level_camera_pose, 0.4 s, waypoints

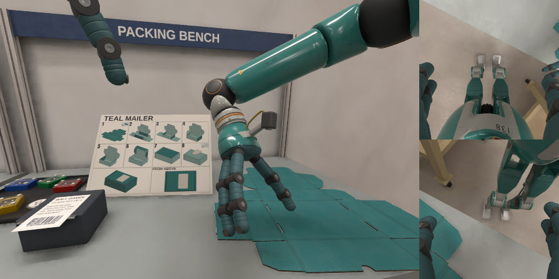R 85 152 219, 28 74 -61, -76 -22 -61, 126, tips 0 -75 146, 12 74 147, -12 74 147. L -151 -35 122, 0 100 0, 84 0 55, 126, tips 0 75 145, 12 -74 147, -12 -74 147. Base. Head -33 11. Camera 297, 0 20 98, 100 0 0
R521538305528574439424478439126t500500500i500500500m500500500 L462491281500600500584500555126t500500500i500500500m500500500 B500500500 E500500

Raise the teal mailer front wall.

R524536326533591477451496413126
